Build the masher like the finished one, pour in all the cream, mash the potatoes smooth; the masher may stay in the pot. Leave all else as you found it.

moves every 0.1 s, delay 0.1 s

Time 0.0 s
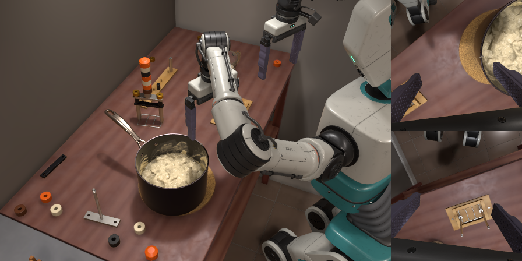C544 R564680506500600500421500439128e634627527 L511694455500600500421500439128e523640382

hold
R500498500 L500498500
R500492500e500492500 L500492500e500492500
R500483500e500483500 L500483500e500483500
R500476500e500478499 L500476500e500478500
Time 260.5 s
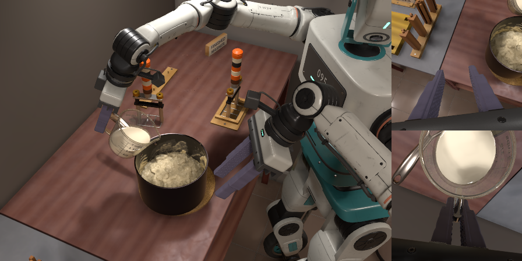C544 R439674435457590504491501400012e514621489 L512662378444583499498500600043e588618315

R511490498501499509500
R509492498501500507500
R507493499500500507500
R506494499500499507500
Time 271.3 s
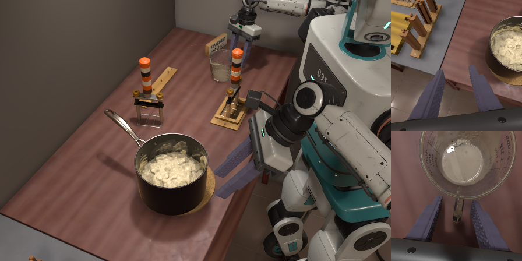C544 R541728583487599489435500576052e622665569 L512662378444583499498500600043e588618315

hold
R500491500
R500479500
R500465498e498494503
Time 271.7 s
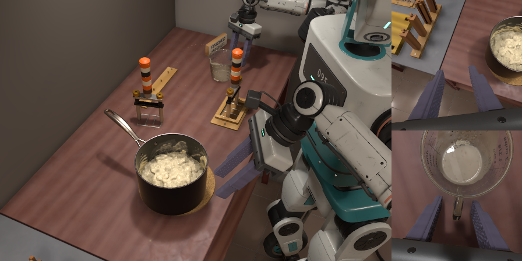C544 R541727583487598489435500576052e622664570 L512662378444583499498500600043e588618315

R499456495
R498453487499497500500e497481507
R496457476498493501500e499473507
R494467461496485502500e496478506
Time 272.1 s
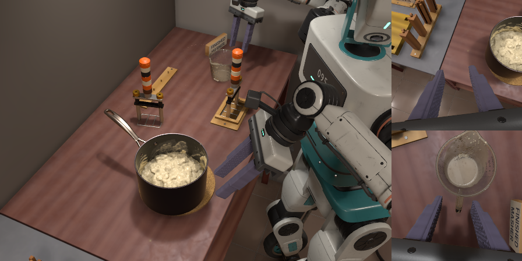C544 R540707579486598488433500574052e621659572 L512662378444583499498500600043e588618315

R493479450494477502500e491490506
R492488445494475502500e488500506
R492492444494476503500e485502506 L500500500
R493494443493477503500e482500507
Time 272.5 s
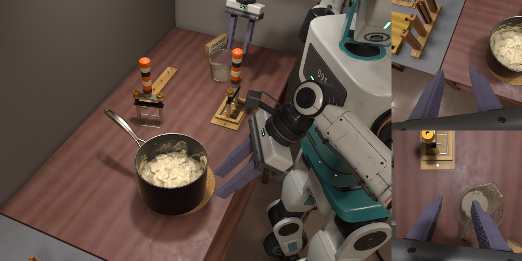C544 R537698558489597477413501549052e618654574 L512662378444583499498501600043e588618315

R493495443493477502500e478499509
R493495448494479502500e475498509
R494495455495482502500e474498507
R496496467496487502500
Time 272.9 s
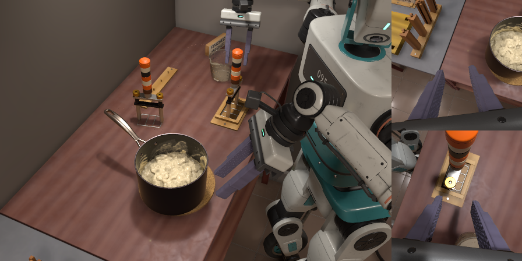C544 R534696535495594467402501518052e608653578 L512662378444583499498500600043e588618315

R497498478497491501500
R499500490
R499500497499499501500
R500499500
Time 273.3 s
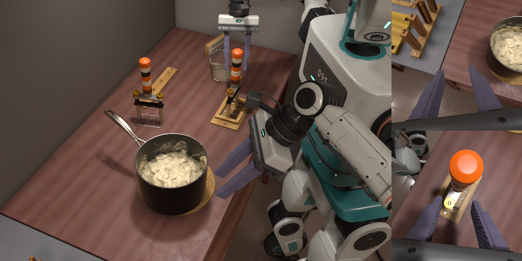C544 R533695527498593464400500507052e602652579 L512662378444583499498500600043e588618315

hold
R500500499
R499501494
R499503487
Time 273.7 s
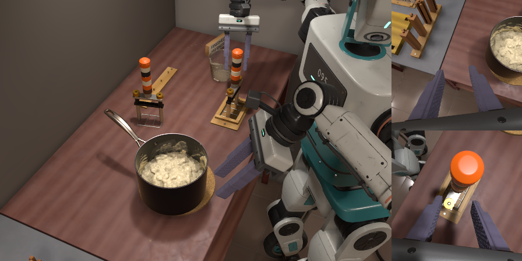C544 R533695526497593463400500507052e602652579 L512662378444583499498500600043e588618315

R499504480
R499504476
R499503479
R499502485
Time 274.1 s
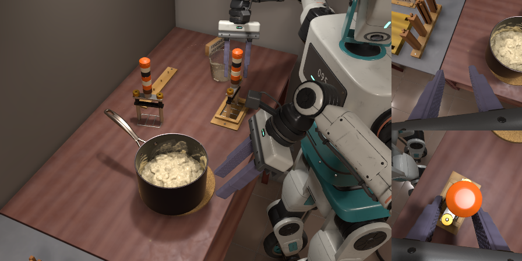C544 R533696519497593463400500507052e598650580 L512662378444583499498500600043e588618315

R500501492
R500500498499500500500
R500500500
R500500500500500500460
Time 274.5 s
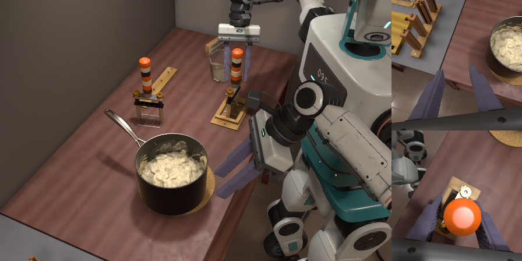C544 R533697515497593463400500507052e596649581 L512662378444583499498500600043e588618315

R500500500500500500460
R500500500500500500460
hold
hold
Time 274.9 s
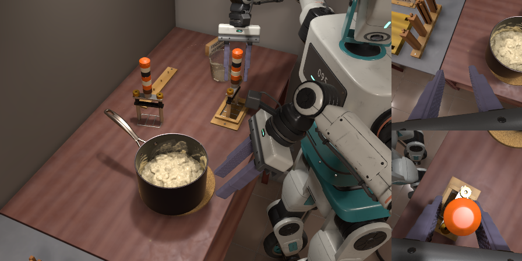C544 R533697515497593463400500507042e596649581 L512662378444583499498500600043e588618315

R500500500500500500469
hold
hold
hold
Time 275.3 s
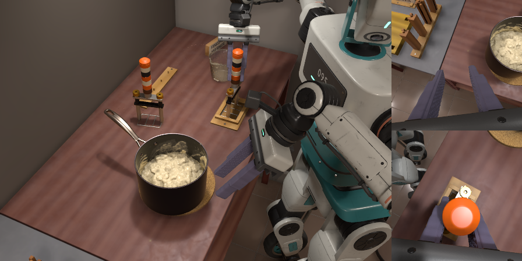C544 R533697515497593463400500507029e596649581 L512662378444583499498500600043e588618315

hold
R500491500
R499480500e490502500
R498465499e483502501
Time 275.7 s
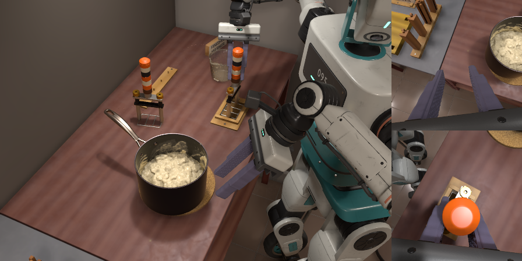C544 R533695515497593463400500507029e596649581 L512662378444583499498500600043e588618315

R497453497
R493449490
R488453480
R481463469
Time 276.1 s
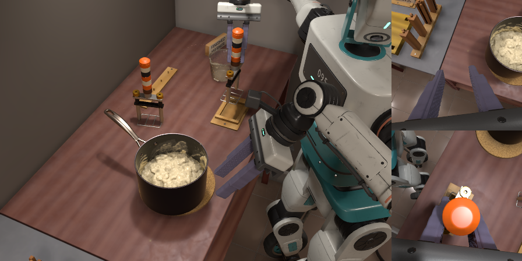C544 R531675512497593463400500507029e585647581 L512662378444583499498501600043e588618315

R475473461
R472482456
R471487455
R471489455e453478476
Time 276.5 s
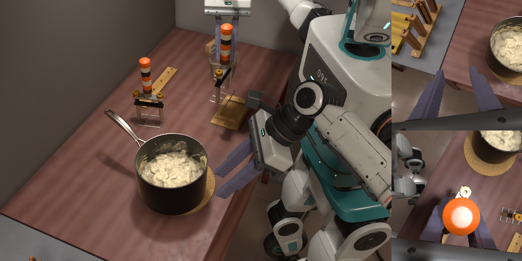C544 R520665495498593463400500507029e561637577 L512662378444583498498501600043e588618315

R471489455e456478472
R470489454e459479469
R470489454
R470489455
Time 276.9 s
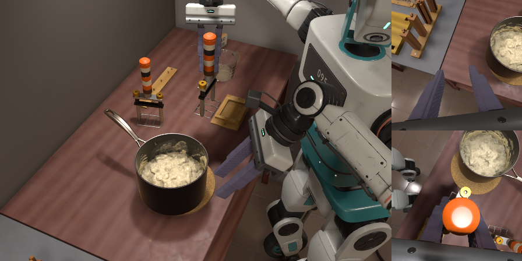C544 R507661475498593463400501507029e541627564 L512662378444583498498501600043e588618315

R470490456
R470489455
R470489455
R472492454
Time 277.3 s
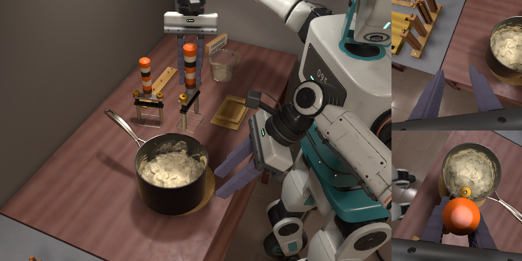C544 R495656455498593463400501507029e526621546 L512662378444583498498501600043e588618315

R474496454e482490455
R479502454e486493458
R485507457499500501500e489497462
R491509468
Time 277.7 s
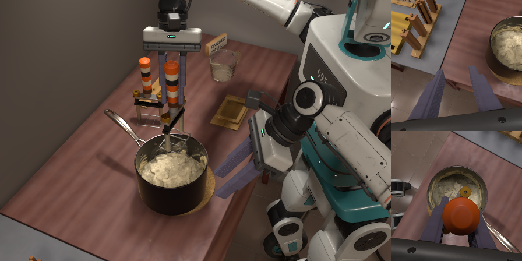C544 R485656434498593463400501507029e517617526 L512662378444583498498501600043e588618315

R495507480
R498503492
hold
R499499501
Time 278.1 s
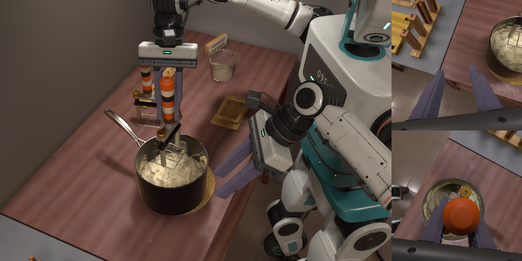C544 R483659427497593463400500507029e515617518 L512662378444583499498500600043e588618315

hold
hold
hold
R502504500
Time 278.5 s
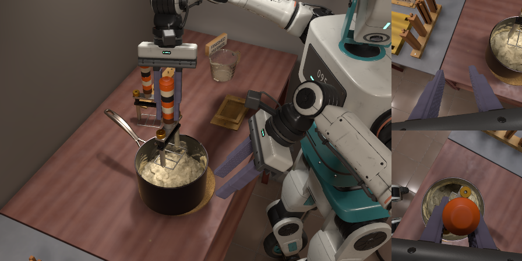C544 R483660427497593463400500507029e515617518 L512662378444583499498500600043e588618315

R503511500
R502521500
R501529501
R500535501
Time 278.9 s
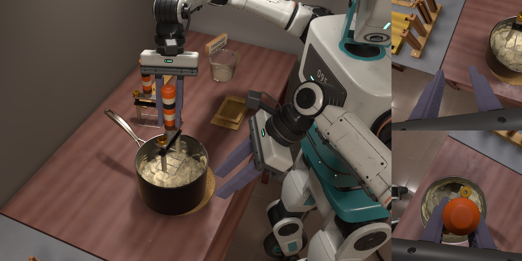C544 R484667426497593463400500507029e514620519 L512662378444583499498500600043e588618315

R500537501
R500537501
R501535500
R500533500
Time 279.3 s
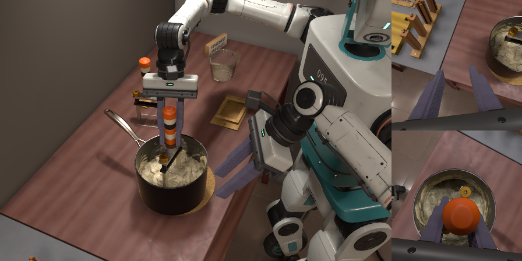C544 R484683427497593462400500507029e513628521 L512662378444583499498500600043e588618315

R500535502e498512501
R500537502
R500534502
R501515502
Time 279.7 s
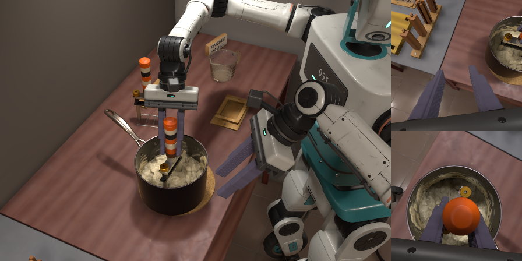C544 R483691426496592461400499507029e512631522 L513661378444583499498501600043e588618315

R501492501
R503474498502499498500
R505463493
R508465485500498500500
